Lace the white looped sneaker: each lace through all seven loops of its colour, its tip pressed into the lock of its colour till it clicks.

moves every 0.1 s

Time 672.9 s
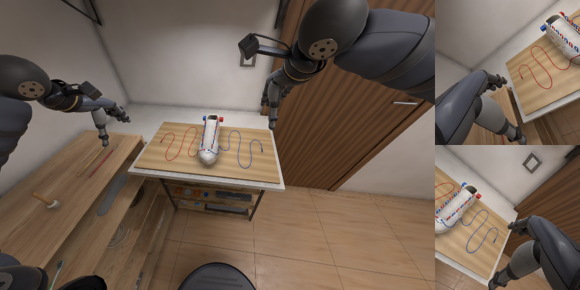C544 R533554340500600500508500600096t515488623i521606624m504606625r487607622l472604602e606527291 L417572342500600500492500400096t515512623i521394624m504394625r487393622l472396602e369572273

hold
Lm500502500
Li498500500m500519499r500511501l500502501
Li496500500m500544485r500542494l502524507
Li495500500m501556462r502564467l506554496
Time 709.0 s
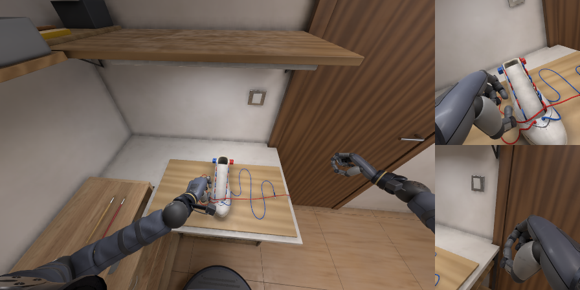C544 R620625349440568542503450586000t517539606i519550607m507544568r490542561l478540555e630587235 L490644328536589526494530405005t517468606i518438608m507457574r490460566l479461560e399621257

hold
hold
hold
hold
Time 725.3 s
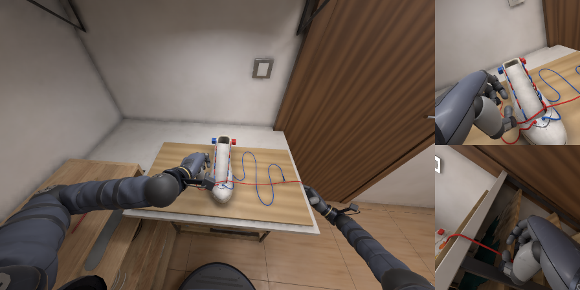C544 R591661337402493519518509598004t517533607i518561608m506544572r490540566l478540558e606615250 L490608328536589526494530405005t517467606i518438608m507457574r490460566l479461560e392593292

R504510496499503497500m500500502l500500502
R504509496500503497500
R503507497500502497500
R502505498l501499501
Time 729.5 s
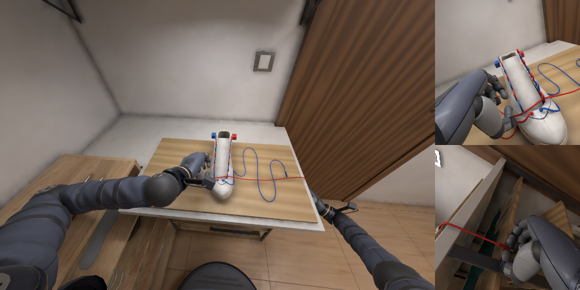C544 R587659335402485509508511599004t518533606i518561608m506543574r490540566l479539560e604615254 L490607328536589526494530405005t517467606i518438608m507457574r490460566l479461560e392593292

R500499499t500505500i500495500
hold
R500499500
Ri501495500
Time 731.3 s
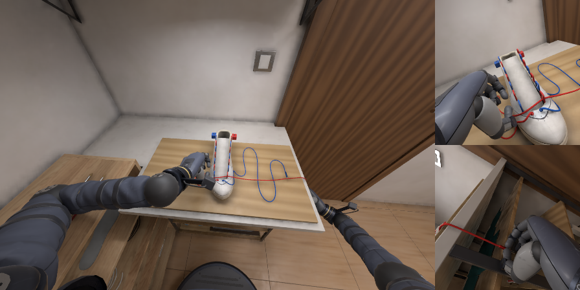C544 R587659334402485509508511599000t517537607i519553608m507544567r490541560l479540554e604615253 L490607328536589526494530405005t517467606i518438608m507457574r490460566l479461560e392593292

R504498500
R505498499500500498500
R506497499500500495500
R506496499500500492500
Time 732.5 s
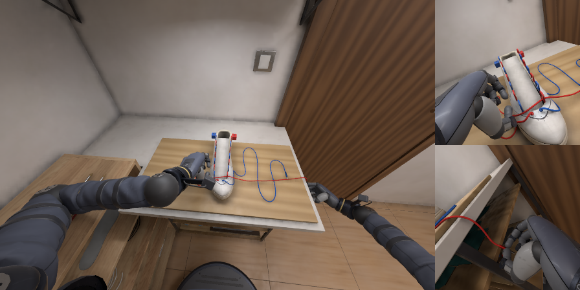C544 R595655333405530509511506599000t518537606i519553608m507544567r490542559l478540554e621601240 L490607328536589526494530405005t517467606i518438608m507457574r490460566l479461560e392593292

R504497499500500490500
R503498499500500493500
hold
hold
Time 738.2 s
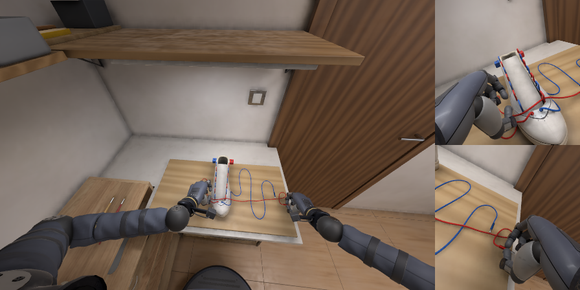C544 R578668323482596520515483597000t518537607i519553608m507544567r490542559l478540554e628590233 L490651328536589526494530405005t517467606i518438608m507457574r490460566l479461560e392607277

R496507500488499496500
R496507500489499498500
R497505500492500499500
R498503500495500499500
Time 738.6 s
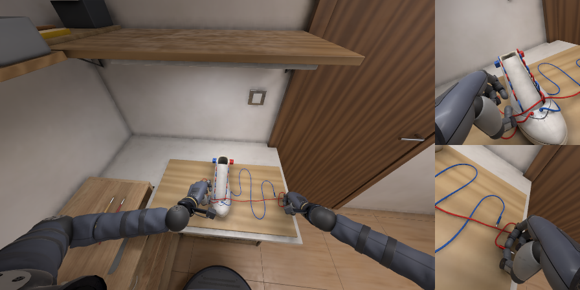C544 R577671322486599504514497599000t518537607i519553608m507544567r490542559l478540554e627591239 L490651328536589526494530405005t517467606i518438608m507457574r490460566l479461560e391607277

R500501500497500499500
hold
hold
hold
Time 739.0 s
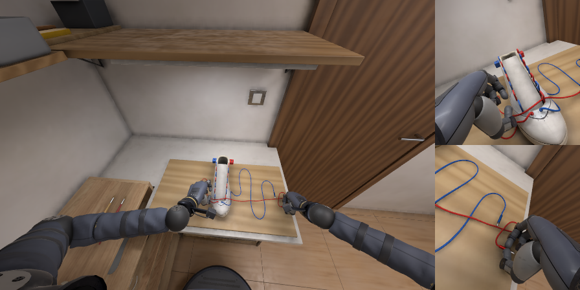C544 R577671322487599502514500599000t518537607i519553608m507544567r490542559l478540554e627591240 L490651328536589526494530405005t517467606i518438608m507457574r490460566l479461560e391607277

R499500499500503499500
R499500497500507499500
R498500495499512498500
R498499494498516497500e493511501
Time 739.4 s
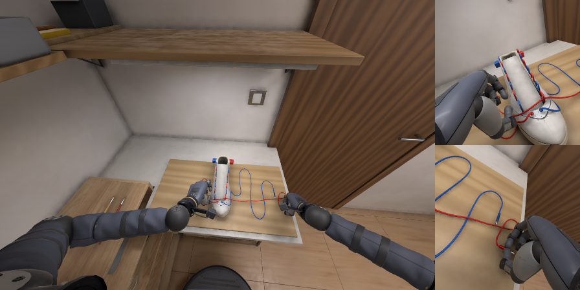C544 R577671321490599502527501596000t518537607i519553608m507544567r490542559l478540554e626594239 L490651328536589526494530405005t517467606i518438608m507457574r490460566l479461560e391607277

R498499494499517497500e492512502
R498499494499517497500
R498500494498518497500
R498500493498518497500
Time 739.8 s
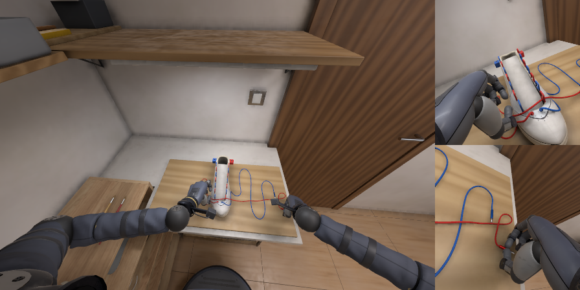C544 R576671318494600502551501586000t518537607i519553608m507544567r490542559l478540554e622600240 L490651328536589526494530405005t517467606i518438608m507457574r490460566l479461560e391607277

R497500493498517497500
R498499494498517497500
R498500495498516497500
R498501495499514497500
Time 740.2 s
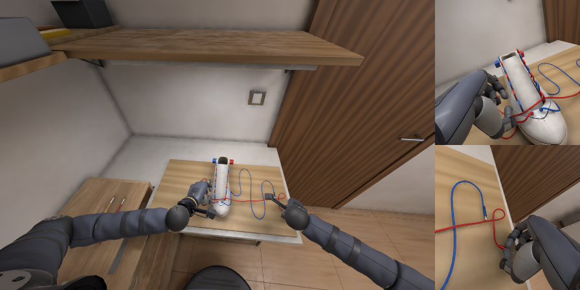C544 R575671316499600501570500571000t518537607i519553608m507544567r490542559l478540554e616607241 L490651328536589526494530405005t517467606i518438608m507457574r490460566l479461560e392607277

R499501497499509498500
R500501498499504499500
hold
R500501500
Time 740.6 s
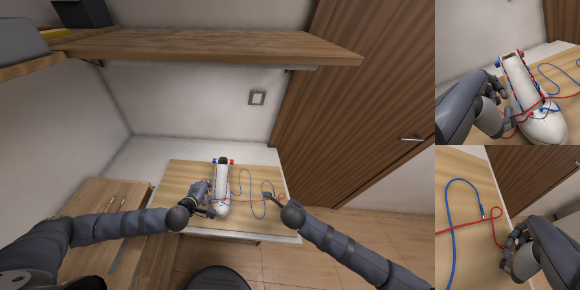C544 R575672315500600500574500567000t518537607i519553608m507544567r490542559l478540554e614610242 L490651328536589526494530405005t517467606i518438608m507457574r490460566l479461560e392607277

hold
hold
Rt500502499i500498499
Rt500501500i500499500
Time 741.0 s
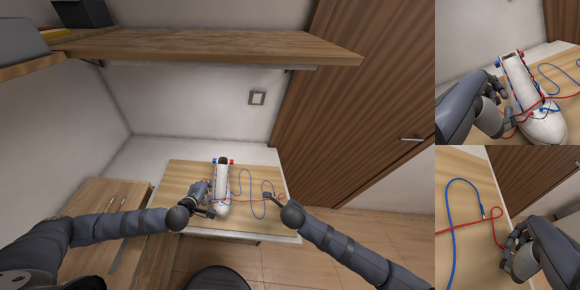C544 R575672315500600500574500567000t518537607i519553608m507544567r490542559l478540554e614610242 L490651328536589526494530405005t517467606i518438608m507457574r490460566l479461560e392607277

Rt500499500i500501500
Rt500498500i500502500
Rt500496500i500504500
Rt500494501i499508500m500500502r500500502l500500502
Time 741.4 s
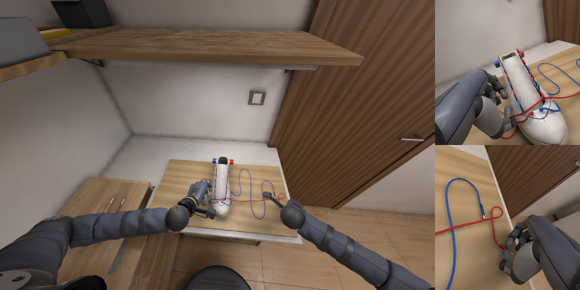C544 R575672315500600500574500567001t518534607i519555608m507544567r490542559l478540554e614610242 L490651328536589526494530405005t517467606i518438608m507457574r490460566l479461560e391607277

Rt500497500m500500505
Rm500500506l500500503
Rt500501499m500500505r500500502
Rr500500502
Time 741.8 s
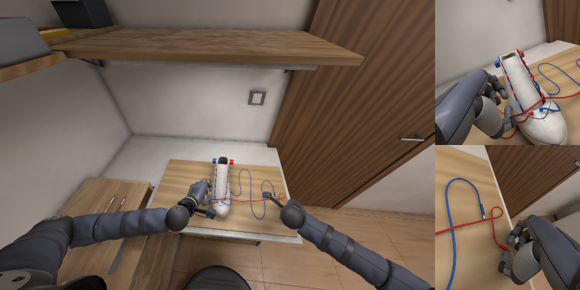C544 R575672315500600500574500567005t517532607i518561608m507543573r490542563l478540557e614610242 L490651328536589526494530405005t517467606i518438608m507457574r490460566l479461560e391607277

Rr500500502l500500502
Rm500500501r500500502
R500500499500501500500
R501501498500502500500
R502502498500502500500r500499501l501499501
R502502498500502500500
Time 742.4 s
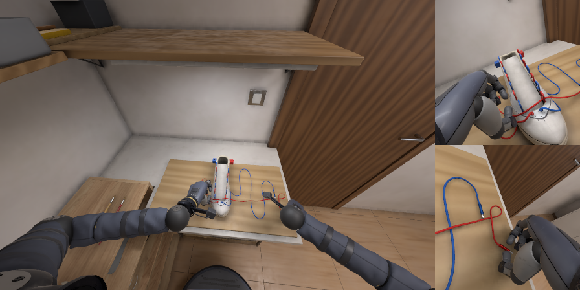C544 R576672315500600500575500566005t517532606i518561608m507543574r490541565l478540559e613610241 L490651328536589526494530405005t517467606i518438608m507457574r490460566l479461560e391607277

R501501498500502500500r500499501
hold
R500501499500501500500i499500499
hold
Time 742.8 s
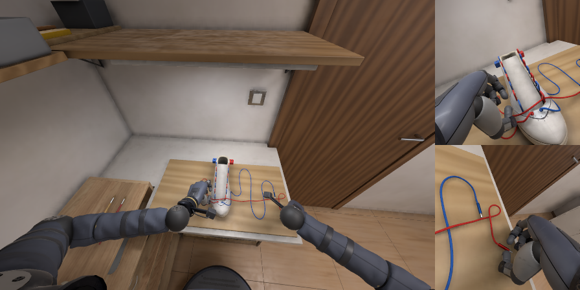C544 R576672314500600500577500564005t517532606i518561608m507543574r490540566l479539559e613610241 L490651328536589526494530405005t517467606i518438608m507457574r490460566l479461560e392607277

hold
R500500500t500504500i500496500
Rt500505500
Ri500496501
R500501500i500495500
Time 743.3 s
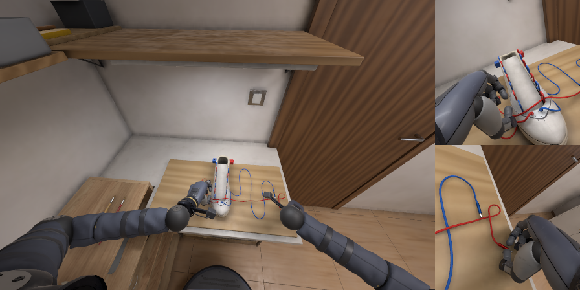C544 R576672314500600500577500564000t517536606i518558608m507543574r490540566l479539559e613610241 L490651328536589526494530405005t517467606i518438608m507457574r490460566l479461560e391607277

Ri501495500
Rt500496500i501495500
Ri501495500
Rt500501499i500498499
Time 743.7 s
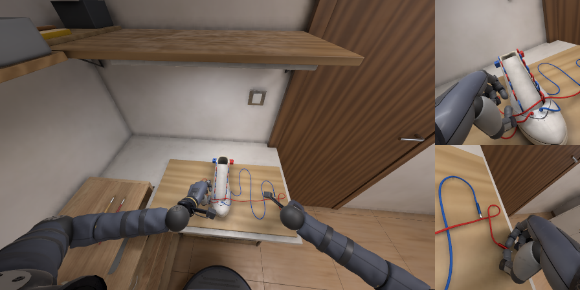C544 R576672314500600500577500564000t517535606i519554608m507543574r490540566l479539559e613610241 L490651328536589526494530405005t517467606i518438608m507457574r490460566l479461560e391607277

R499500499t500505498i500497498m500500497r500500498l500500498
Rt501507497i501497497r500500497l501500497
R500501500t501505498i501497498m500500497
Ri501496497m500500497r500500497l501501497
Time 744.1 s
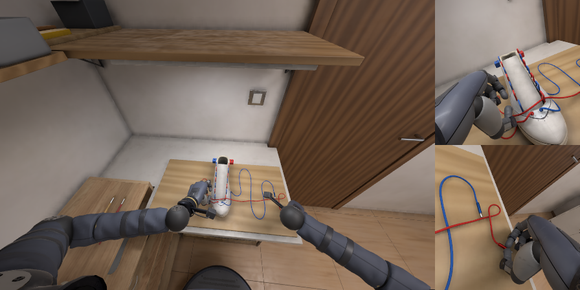C544 R576673314500600500577500564000t518537606i520553607m507543571r490540563l479539557e613610241 L490651328536589526494530405005t517467606i518438608m507457574r490460566l479461560e392607277

Ri500496498m500500497r500500497
Ri500495498m500500497l500500498
Rt500505498m500500497r500501497l500500498
R500500500
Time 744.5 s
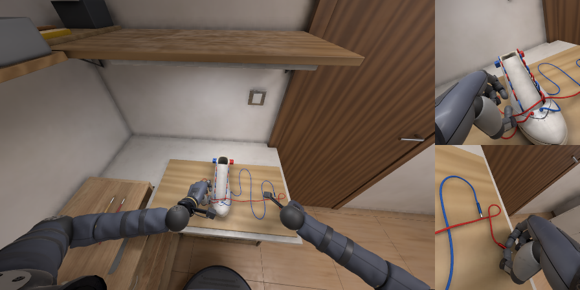C544 R576672314500600500577500564000t518536606i519553607m507544568r490540560l479540554e613610241 L490651328537589526494530405005t517467606i518438608m507457574r490460566l479461560e392607277

R500499500m500500497r500501497l500501498
R500498500
R500495500
R500492500m500501498r500501498l500501498
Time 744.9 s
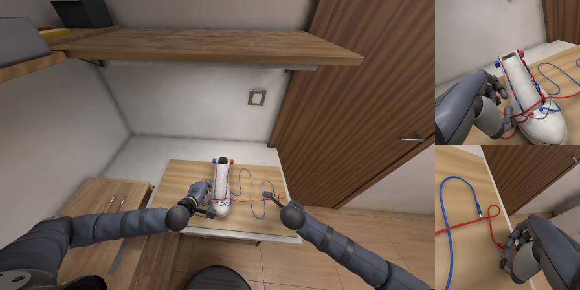C544 R576671314500600500577500564000t517537606i519553608m507544565r490541557l478541552e613610241 L490651328536589526494530405005t517467606i518438608m507457574r490460566l479461560e391607277

R499489501502498499500
R498487501505496497500
R497485502508494495500 L498499500499500498500
R495484503510492494500 L496498501497500495500
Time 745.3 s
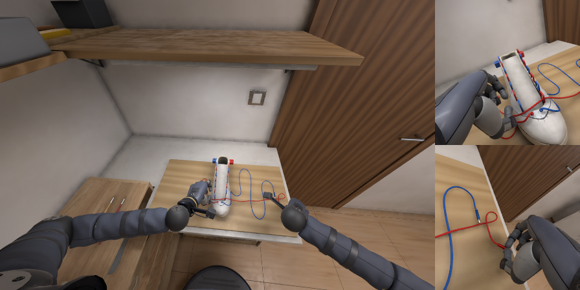C544 R575666315504600507573493568000t517537606i519553608m507545563r490542556l478542551e614609240 L490651328537589526494530405005t517467606i518438608m507457574r490460566l479461560e391606277

R493482504512490493500 L493497502495501490500
R493482505513489492500 L492496503493501486500
R494481505514489492500 L490495504491501485500
R493482504514489492500 L490495504491501484500
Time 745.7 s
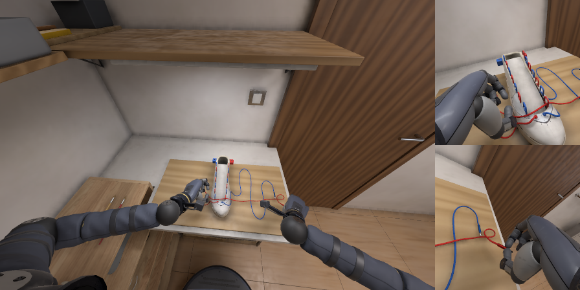C544 R573658318512596526560472575000t517537606i519553608m507545563r490542556l478542551e617607238 L487649329553583517498521402005t517467606i518438608m507457574r490460566l479461560e385602274

R494483504513489492500 L491497504491501483500
R493483505513489492500e506494499 L492500503491501483500
R487483505512489492500e502498502 L494501503491501483500
R478485505510488492500e496504504 L496502503491501483500
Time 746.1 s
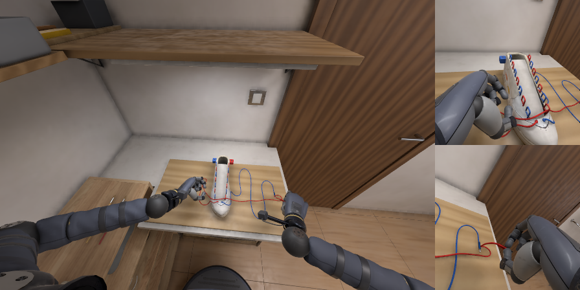C544 R569650321518587546543451576000t517537606i519553608m507545563r490542556l478542551e618605238 L485648330572569505500508400005t517467606i518438608m507457574r490460566l479461560e379598270

R466488506507487492500e488512508 L497502503492501485500
R456490507504487491500e481518513 L497503502493501487500
R450490507503486490500e476521517 L498502501495501491500
R447491506502486490500e475520518 L499501501497500495500
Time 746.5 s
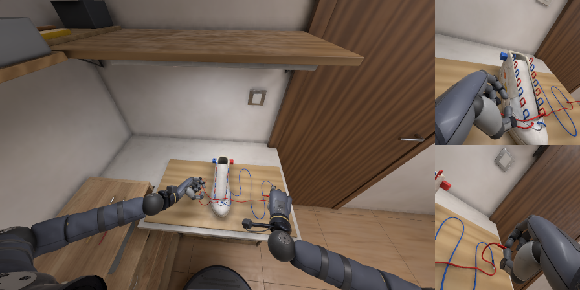C544 R552645323519581556521441578000t517537606i519553608m507545563r490542556l478542551e611612243 L484649331584554498499498400005t517467606i518438608m507457574r490460566l479461560e379598268

R447492506502486491500e474519520
R449492506502487492500e473516521
R453495506501488493500
R457499505500489494500t500504498i501495496r499501500
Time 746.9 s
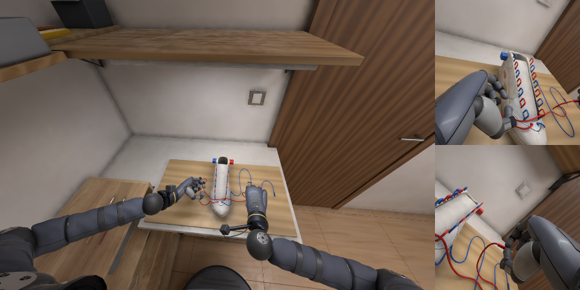C544 R530642326518577561498438579000t517537606i519553608m507545563r490542556l478542551e599619251 L484649331585553498499497400005t517467606i518438608m507457574r490460566l479461560e379598267

R461503504500491495500
R465506503499493497500e477509513
R468506504499495498500e477508513
R470506504499497499500e476508511
